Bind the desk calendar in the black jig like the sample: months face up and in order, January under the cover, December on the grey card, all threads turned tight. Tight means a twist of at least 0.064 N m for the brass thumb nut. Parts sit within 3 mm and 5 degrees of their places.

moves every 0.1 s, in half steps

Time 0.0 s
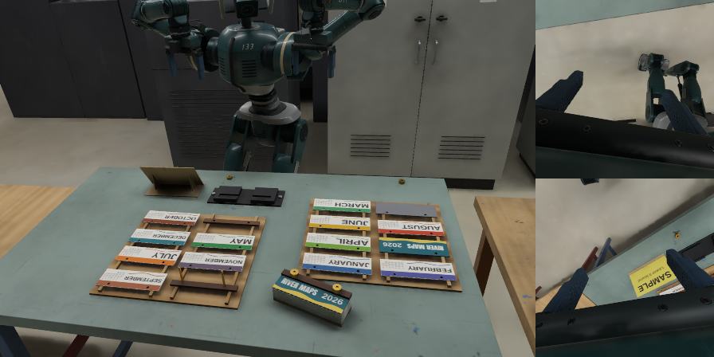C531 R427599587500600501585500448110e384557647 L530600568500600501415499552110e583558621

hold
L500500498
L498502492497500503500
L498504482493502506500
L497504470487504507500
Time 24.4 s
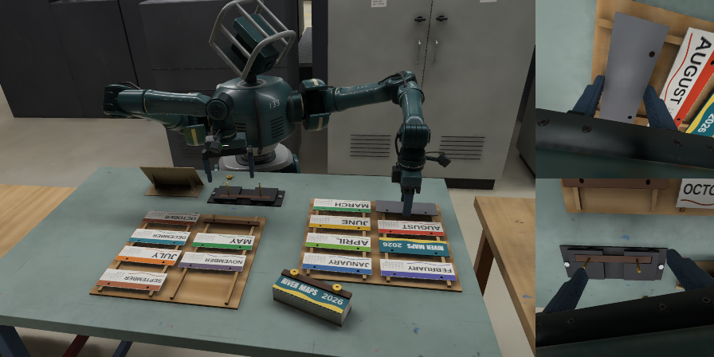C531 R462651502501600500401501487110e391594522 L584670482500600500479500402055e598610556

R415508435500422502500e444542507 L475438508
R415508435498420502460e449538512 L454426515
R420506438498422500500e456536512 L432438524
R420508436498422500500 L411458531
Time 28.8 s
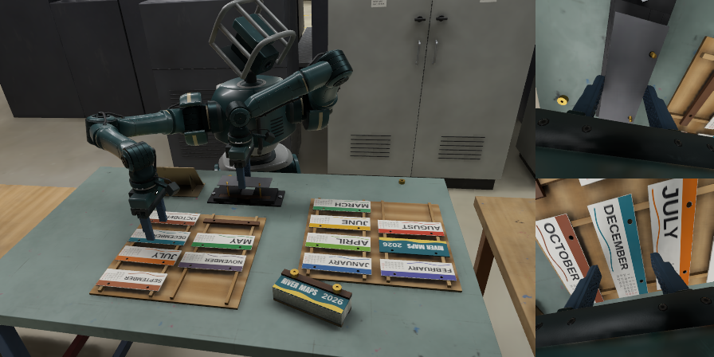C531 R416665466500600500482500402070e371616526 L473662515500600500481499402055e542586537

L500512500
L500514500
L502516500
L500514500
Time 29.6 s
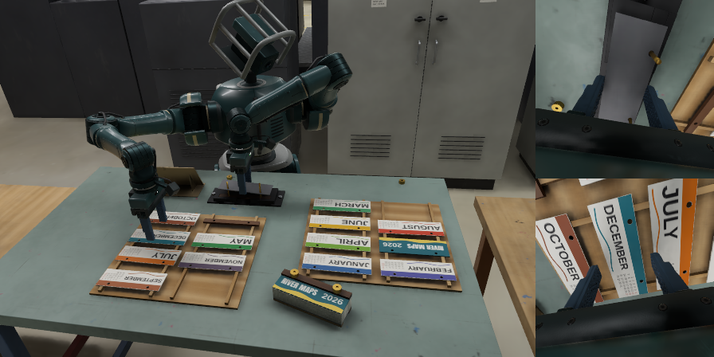C531 R416665466500600500481500402070e371616526 L473668515500600500481500402055e542587536

L500512500
L500512500
L500510500
L500510500
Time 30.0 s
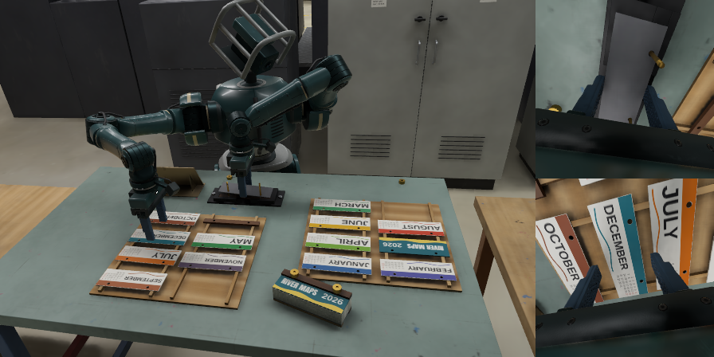C531 R416665466500600500482500402070e371616526 L473670515500600500481500402055e541588535

L500512500
L500512500
L500512500
L500512500
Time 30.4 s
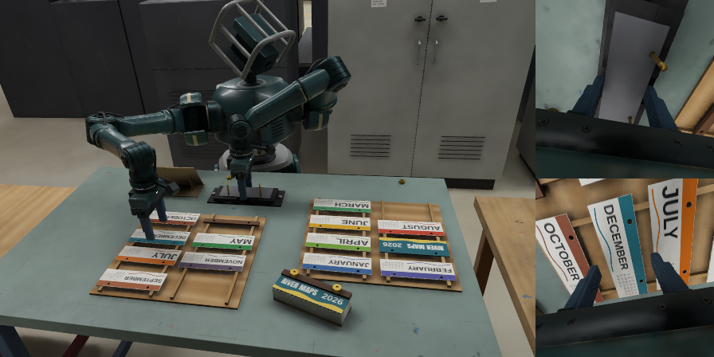C531 R416665466500600500482500402070e371616526 L473672515500600499481500402055e541589534

L500512500
L500500500500500500500
hold
hold
hold
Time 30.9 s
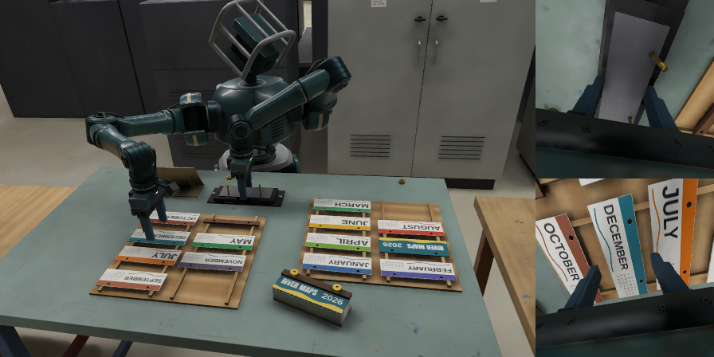C531 R416665466500600500481500402070e371616526 L473672515500600500481500402055e541589534

hold
hold
R500502500 L500500500500500500515
R501514504
R500528508
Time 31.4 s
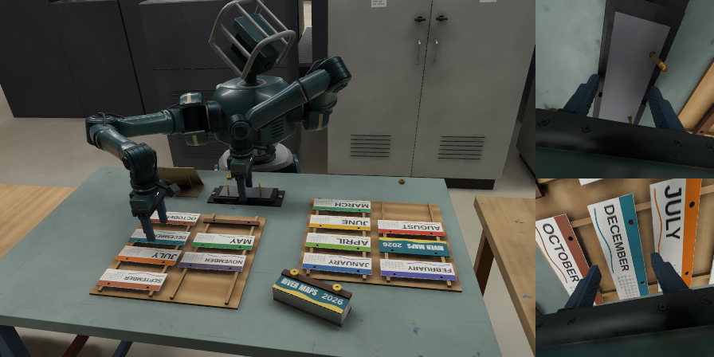C531 R416667467500600500482500402070e371616526 L473672515500600500481500402070e541589534

R499532506
R498530502500502500479 L500496500
R500520500 L500484500
L500466500
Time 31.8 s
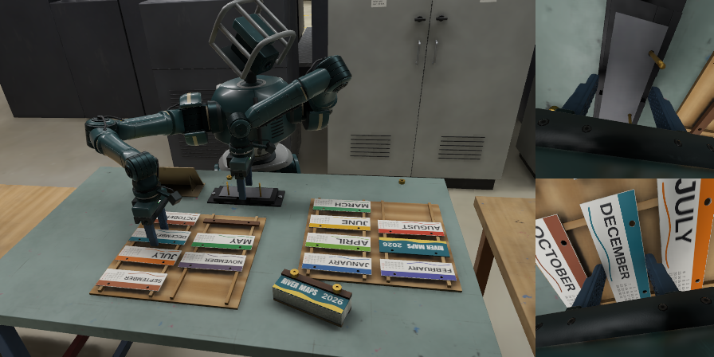C531 R416672467500600500481500402055e370619526 L473670515500600500481500402070e541589534

L500444500
L505428497
R500500500500500500493 L527436484
R500498500500500500504 L554456469
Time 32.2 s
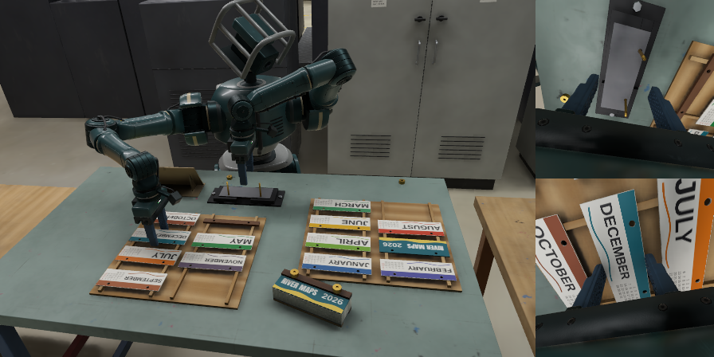C531 R416672467500600500481500402055e370619526 L477656512500600499481499402070e545585538

R502482502 L578478455e560500511
R505462505 L591494448e564508510
R516442515 L592500446
R531428528 L596502443
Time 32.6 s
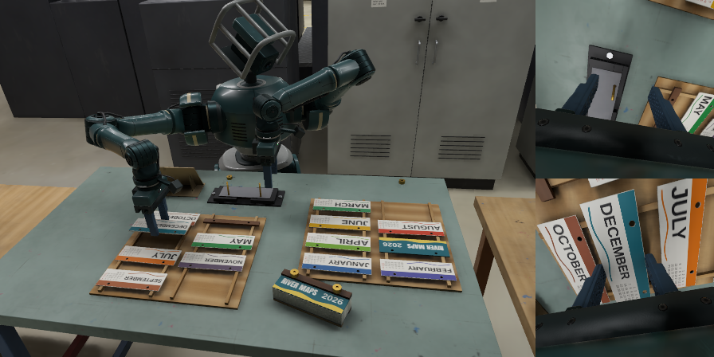C531 R418663469500600500481500402055e370616527 L496655501500600500481500402070e559587540

R549434544 L596502445500498500500
R562454557 L593500448
R574474565e514474497 L594500446e542516511
R579490568e517476494 L590500446
